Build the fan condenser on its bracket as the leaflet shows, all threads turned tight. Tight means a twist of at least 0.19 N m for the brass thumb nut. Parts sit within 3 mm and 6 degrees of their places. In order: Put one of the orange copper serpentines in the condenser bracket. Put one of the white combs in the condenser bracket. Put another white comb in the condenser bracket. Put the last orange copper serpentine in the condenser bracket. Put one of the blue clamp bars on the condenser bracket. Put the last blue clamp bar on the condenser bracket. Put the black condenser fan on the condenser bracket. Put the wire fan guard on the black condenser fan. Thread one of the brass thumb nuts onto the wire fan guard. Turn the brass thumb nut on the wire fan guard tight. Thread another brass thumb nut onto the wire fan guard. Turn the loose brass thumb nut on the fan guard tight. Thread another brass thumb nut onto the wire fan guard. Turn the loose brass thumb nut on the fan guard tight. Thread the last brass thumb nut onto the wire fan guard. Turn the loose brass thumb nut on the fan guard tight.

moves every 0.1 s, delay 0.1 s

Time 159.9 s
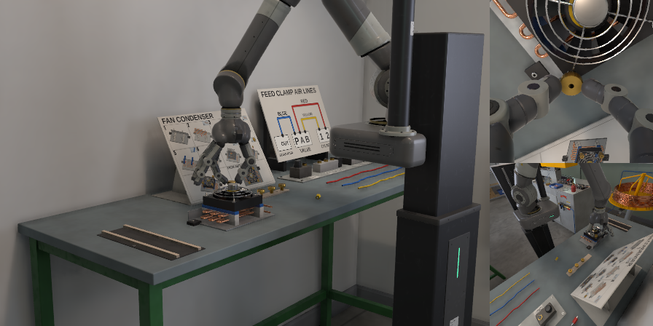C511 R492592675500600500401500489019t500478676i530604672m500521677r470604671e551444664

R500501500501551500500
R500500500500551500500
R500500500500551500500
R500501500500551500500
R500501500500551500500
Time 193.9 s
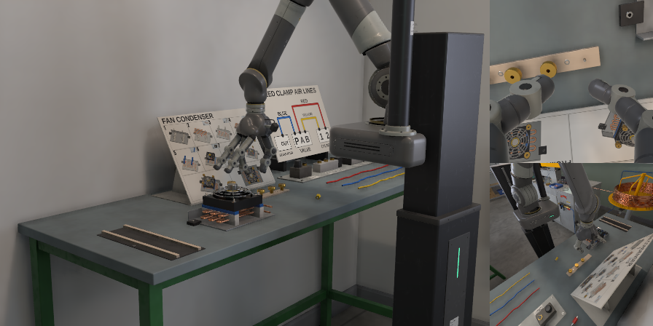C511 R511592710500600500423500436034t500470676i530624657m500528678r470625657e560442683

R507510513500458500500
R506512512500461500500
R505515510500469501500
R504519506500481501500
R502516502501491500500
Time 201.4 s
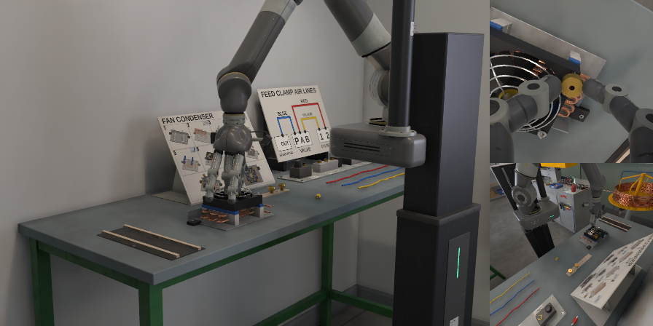C511 R495592638500600500458500409020t500478676i530603673m500521678r470603672e552444653

R499500500500551500500e503500482
R500500500500551500500
R500500501500550500500
R500500501500550500500
R500500501500551500500
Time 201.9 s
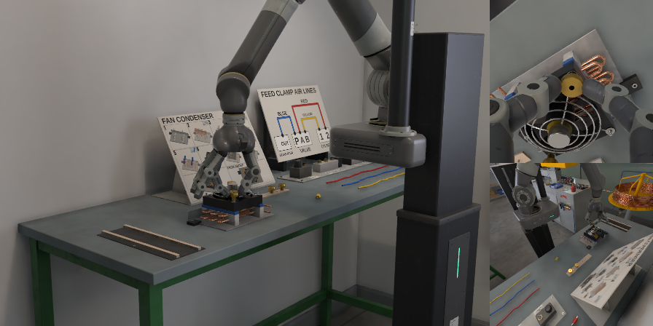C511 R495592638500600500401500486020t500478676i530603673m500521678r470603672e553444644

R500500501500551500500
R500500501500551500500e504503479
R500500501501551500500
R500500500501550500500
R500500501500550500500
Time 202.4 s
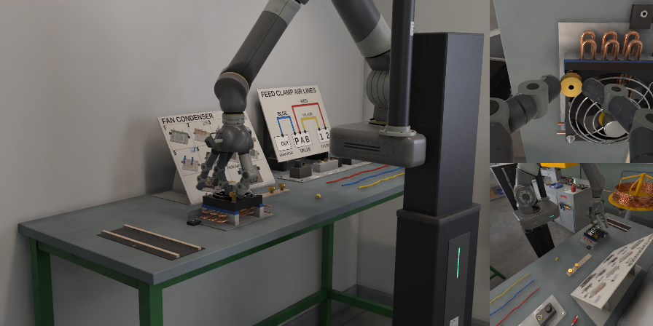C511 R495592638500600499428501569020t500477676i530603673m500521678r470603672e555445634

R501500501500551500500t500505498m500496499r500499501
R501500500501551500500
R500500500501550500500
R500500500500550500500
R501500501500551500500
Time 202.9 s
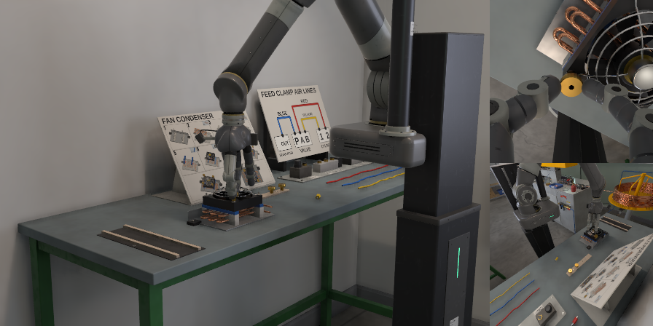C511 R495592638500600500518500598020t500477676i530603673m500521678r470603672e557448623

R501500500500547500500
R500500500501528500500
R500499501501509500500
hold
R501500500
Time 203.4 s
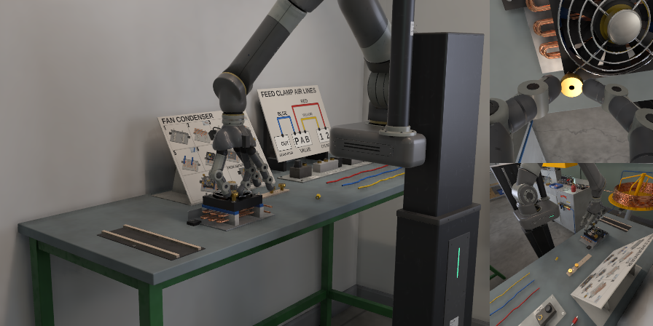C511 R494592638500600500581500559020t500477676i530603673m500521678r470603673e559452615

Rt500503499m500496499
R500499500t500501500m500499500
R500498500t500499500m500501500
R501497500t500498500m500502500
R501497500500497500500t500497500m500503500
R500499501500478500500m500502500
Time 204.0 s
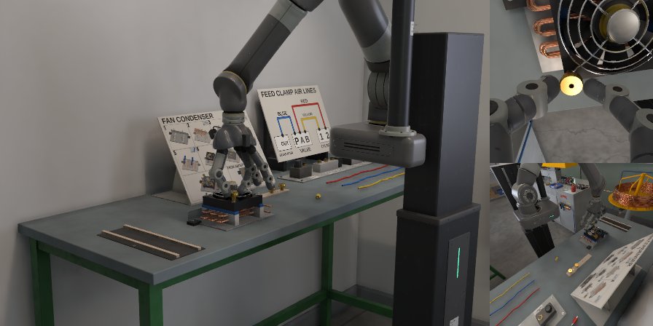C511 R495591638500600500581500559022t500476676i530603673m500522678r470603673e559451615

R500500501500458500500t500498500i500508495r500508495e497492518
R500499501499450500500i500515490r500515490
R500499500499448500500t500499500i500516489r500516489
R500499500500449500500i500513490r500514490
R500500500500449500500i500508493r500509493
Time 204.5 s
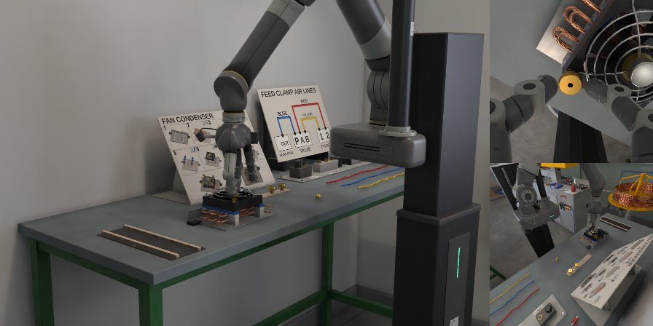C511 R495591638500600500519500598027t500474676i530615665m500524678r470615665e558447625

R500500499500449500500i500505495
R500499500500449500500i500503497r500502498
R501500500500449500500i500502498r500503498e496496516
R500500500499449500500
R500500500499449500500r500502498
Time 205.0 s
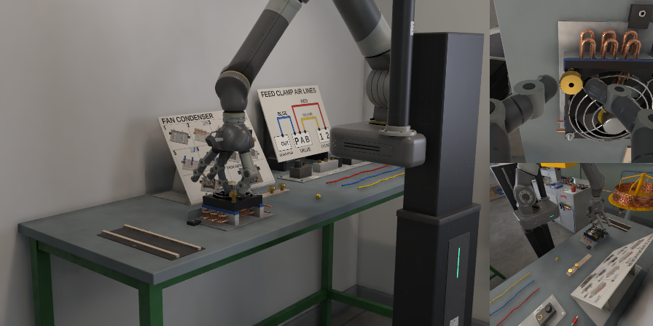C511 R495591638500600501427499569027t500474676i530624657m500524678r470622659e556444635

R500500501500449500500i500501500
R500500501500449500500
R500499500500450500500
R500499500500450500500e498500513
R501500500500449499500
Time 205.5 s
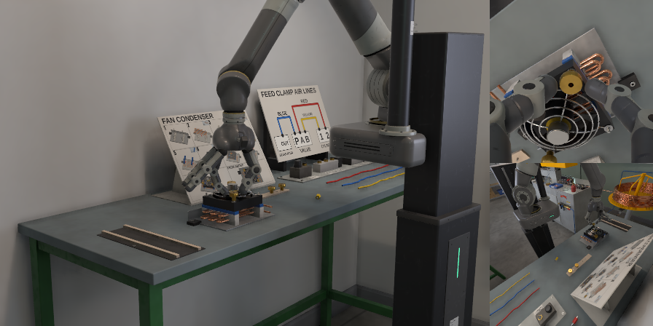C511 R494591638499600500403500476027t500473676i530625656m500524678r470625657e554443646

R500500500500449500500
R499500501500449500500
R500500501500449500500
R500500500500449500500
R501500500500449500500
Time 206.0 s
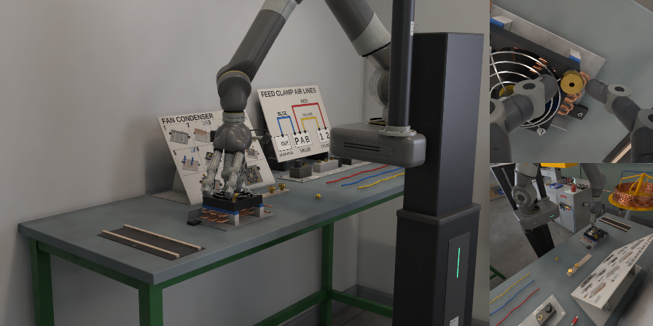C511 R494591638500600500478500402027t500473676i530625657m500524678r470625657e552443654

R500500500500450500500e497502513
R500500500500449500500
R500500500500449500500
R501500501500450500500
R500500500500449500500
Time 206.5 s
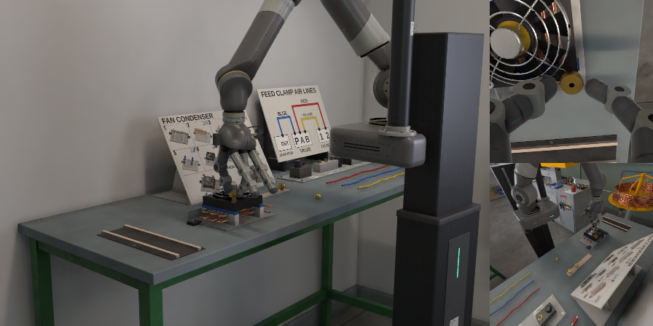C511 R495591638500600500570500429027t500473676i530625657m500524678r470625657e551444663

R500500500500449500500e496504514
R500500500500453500500
R500500500500471500500
R500500500500491500500
hold
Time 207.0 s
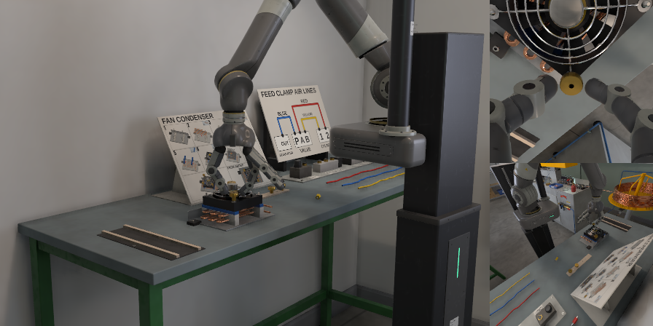C511 R495591638500600500600500498027t500473676i530625657m500524678r470625657e549446670

hold
R500501501t500505500m500495500
R500503501m500494500
R500503500t500506500
Rt500501500m500498500
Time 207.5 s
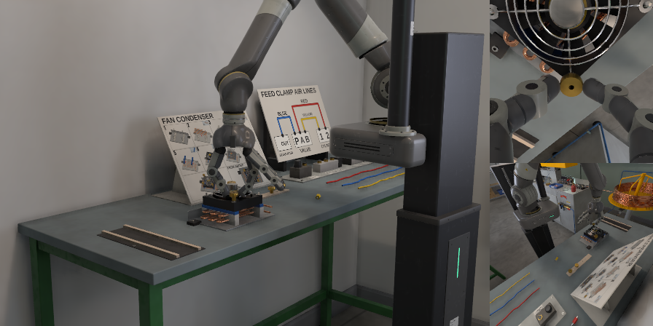C511 R495592638500600500600500497021t500477676i530625657m500522679r470625657e549446670

Rt500503499i500498501m500494498r500498502
R500501500500504500500t500504498i500495505m500492497r500493506
R500501500500522500500t500505498i500493506m500491497
R500500500500542500500i500492506r500492506
R500500500500550500500i500492506r500492506
R500500500500551500500i500493505r500492506e504496481
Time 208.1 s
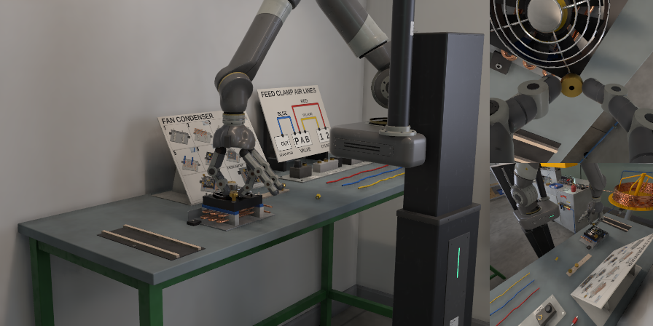C511 R495592638500600500593500464020t500478676i530618663m500521678r470618663e549446667

R500500500500551500500i500492505r500492505
R500500500500551500500
R500500500500552500500i500494504r500496502
R500500500500552500500i500496503r500496502
R499500500500551500500
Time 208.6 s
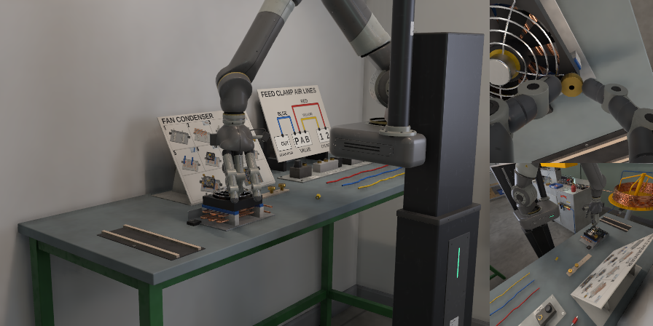C511 R495592638500600500519500402020t500478676i530608670m500521678r470607670e551444658

R499500500500551500500
R500500500500551500500e503499482
R500500501500551500500
R500500501500551500500
R500500501500551500500
